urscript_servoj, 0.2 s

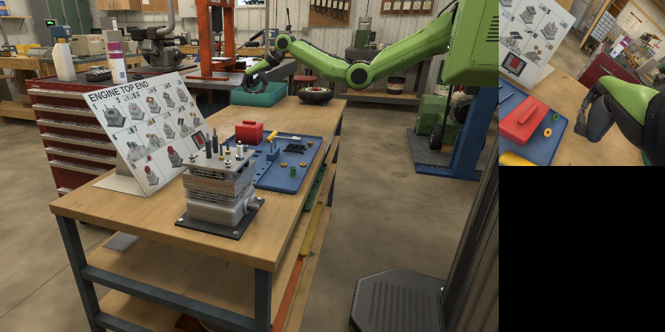R joints 53 -4 63 -75 -3, 741 -113 987, 6 1 -100, 99 9 6, 3, tips 18 33 106, 18 59 108, 6 43 65, -10 42 58. Torso joints 716. Base. Camera 235 1005 1240, 39 -82 -42, -91 -42 -1
servoj([0.9232, -0.0616, 1.0978, -1.3128, -0.0555])
rq_move(247)
set_thumb([0.018, 0.033, 0.106])
set_index([0.018, 0.059, 0.108])
set_middle([0.006, 0.043, 0.065])
set_ring([-0.010, 0.042, 0.058])
set_torso([0.716])
set_base([0.000, 0.000, 0.0000])

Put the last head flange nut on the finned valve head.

servoj([0.9355, -0.0619, 1.1046, -1.3352, -0.0547])
rq_move(255)
set_thumb([0.018, 0.036, 0.105])
set_index([0.019, 0.054, 0.106])
set_ring([-0.010, 0.041, 0.059])
set_base([0.000, 0.000, -0.0001])
